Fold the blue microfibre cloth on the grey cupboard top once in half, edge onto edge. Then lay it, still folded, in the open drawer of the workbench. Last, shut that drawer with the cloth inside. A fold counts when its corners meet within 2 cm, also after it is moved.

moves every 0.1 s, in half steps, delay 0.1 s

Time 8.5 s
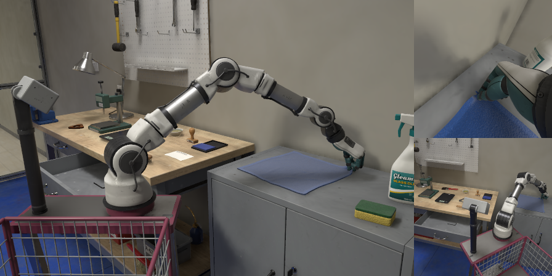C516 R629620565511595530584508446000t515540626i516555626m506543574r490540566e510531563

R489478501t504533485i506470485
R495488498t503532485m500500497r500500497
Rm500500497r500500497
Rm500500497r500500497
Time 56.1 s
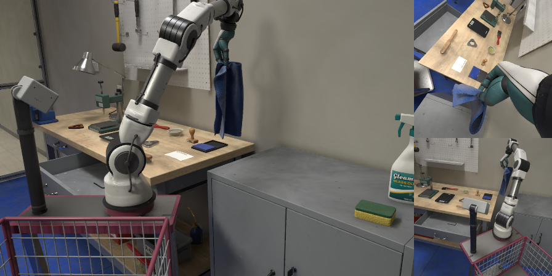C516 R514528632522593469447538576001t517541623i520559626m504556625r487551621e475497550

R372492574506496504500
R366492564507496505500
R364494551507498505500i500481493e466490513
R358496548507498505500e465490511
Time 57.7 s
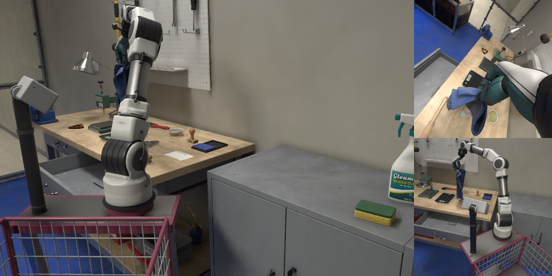C516 R398530674509599489436514576000t519541623i523559626m504554624r487551621e445496573

R360520497512498510500
R361520497512498510500
R361520497511498508500
R364522497509498509500
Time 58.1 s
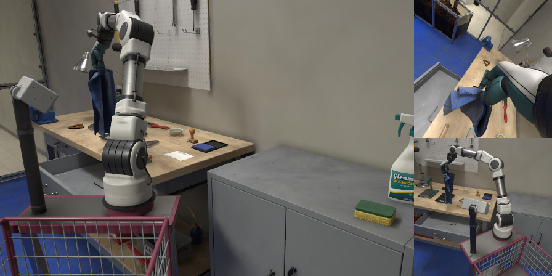C516 R369534675503600496435505576000t519542623i523559626m504554624r488551621e436497577

R366520497509498509500
R361522497512500510500e441522534
R361524497512500510500
R369528499511498508500
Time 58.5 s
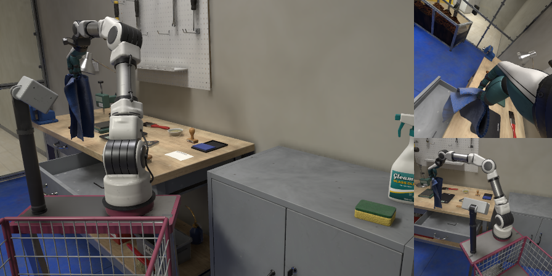C516 R340540675497600503434496575000t519542623i523559626m504554625r488551621e424500584

R377540502509498509500
R399550504509498509500
R422560510508500507500t500523489
R444566513
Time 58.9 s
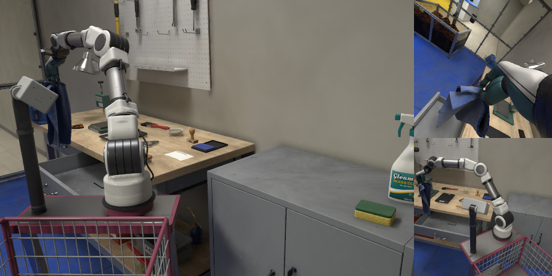C516 R314549677492599509434488574000t519542623i523559626m504554625r488551621e410507590

R459576516504500503500
R471584517
R480584517
R482584518504500503500
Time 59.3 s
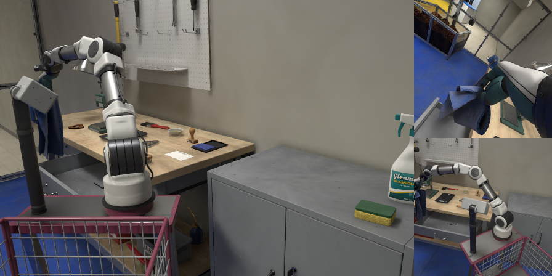C516 R304565680490599511434485573000t519542623i523559626m504554625r488551621e403512595

R486568516
R489552510
R493526504
hold
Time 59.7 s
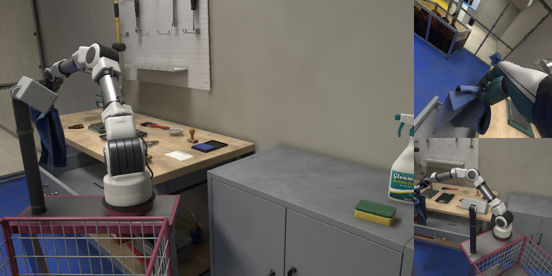C516 R301580684489599513434483573000t519542623i523559627m504554625r488551621e399517598

hold
hold
hold
R502496499
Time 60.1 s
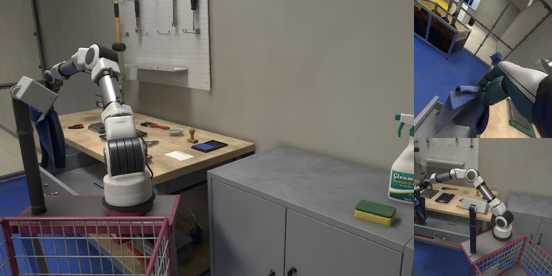C516 R301581684489599513434483573000t519542623i523559627m504554625r488551621e399518599

R504496498
hold
hold
hold
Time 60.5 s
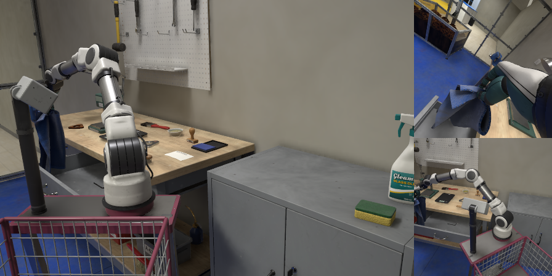C516 R301581684489599513434483573000t519542623i523559626m504554625r488551621e399518599

hold
hold
hold
hold
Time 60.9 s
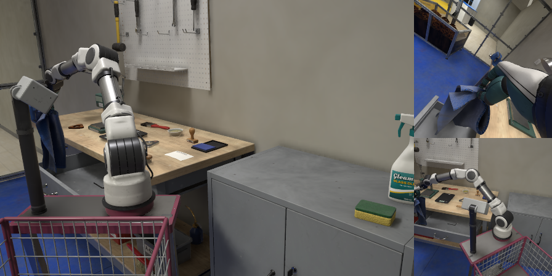C516 R301581684489599513434483573000t519542623i523559626m504554625r488551621e399518599

hold
hold
R509516491499500498500
R517536480496500497500
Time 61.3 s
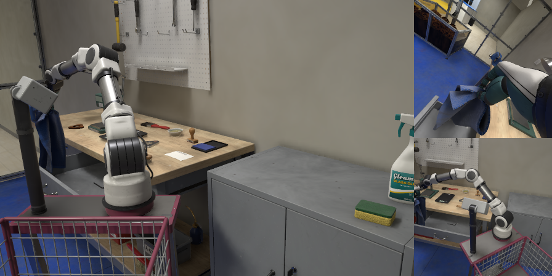C516 R301581684489599513434483573000t519542623i523559626m504554625r488551621e399518599

R533546463493500495500
R545542448492500493500e529476487
R554534439491500491500e535470480
R557532435487500488500e533470476
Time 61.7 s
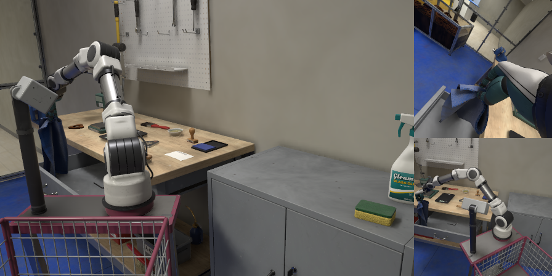C516 R307590678492599509434488574000t519542623i523559626m504554625r488551621e403514596

R557532435487500488500
R556538438487500488500
R553544441487500488500r500499500
R551550445486500487500
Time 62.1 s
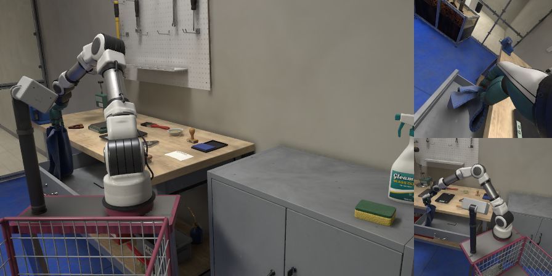C516 R318597666499600502433498574000t519542623i523559626m504554625r488550621e408508591

R547554447486498487500i497480492
R547558447485498488500
R544560450485500488500
R544562450486500487500
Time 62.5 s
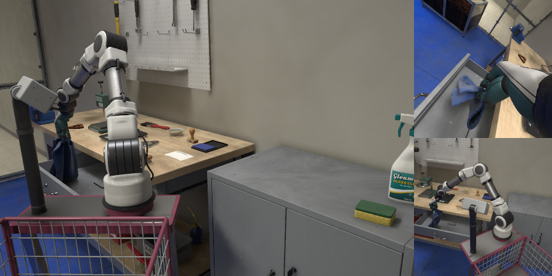C516 R330610653509599491433513573000t518542623i521559626m503554624r488550621e411506589

R542564450486500487500t501524489
R543566451486500485500
R540566455486500485500
R538566456485500488500i499480492m501493497
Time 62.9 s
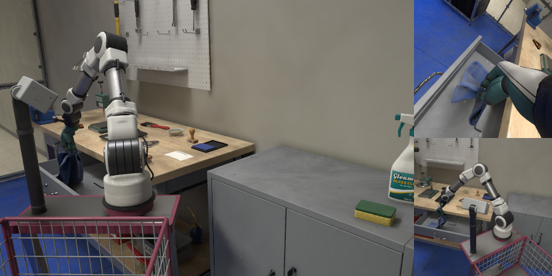C516 R339623643516597482435525572000t518542623i520559626m503554624r488550621e411507590

R536566457485500488500
R535564462486500487500i500479492
R527554468490500489500
R520546474494500492500t501525488e490520521
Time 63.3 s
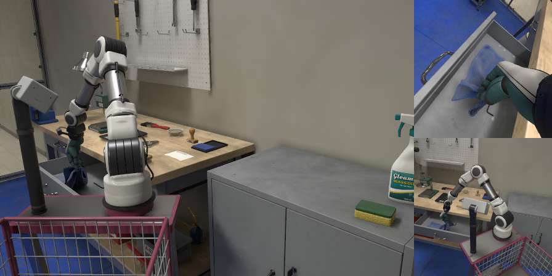C516 R348639633527592470438540568000t518541623i520558626m504553624r488550621e408511595

R515540481r500499500e490518516
R512540485e484516513
R510540488t499526488e479516511
R507542492e477520512
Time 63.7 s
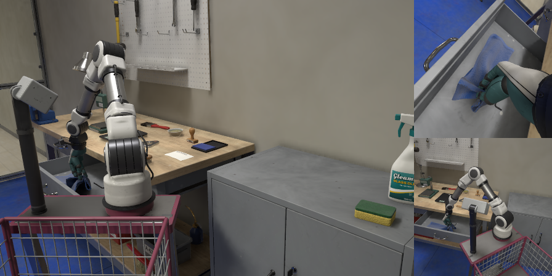C516 R352649629530590468440544567000t519541624i524558626m504553624r487549621e406515598

R504542494e473522514
R500538496e474522511
R499522498m501493497e484514508
Re495506503
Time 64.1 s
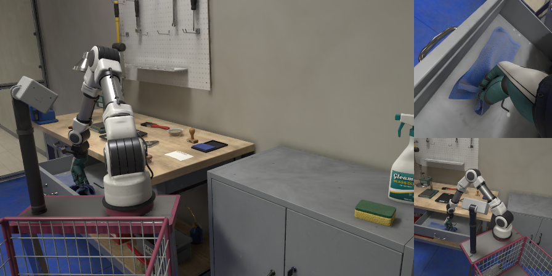C516 R353658627530590468440544567000t520541624i524558627m504553624r488549621e400519600

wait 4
R499498498
hold
hold
R499498498
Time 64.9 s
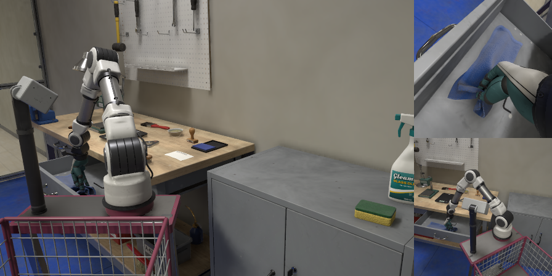C516 R353659628530590468440544567000t520541624i524558627m505553625r488549621e399519601

hold
R499494498
R496478502501500502500
R494458505503500505500
R491442509505500506500
R490436512506500504500
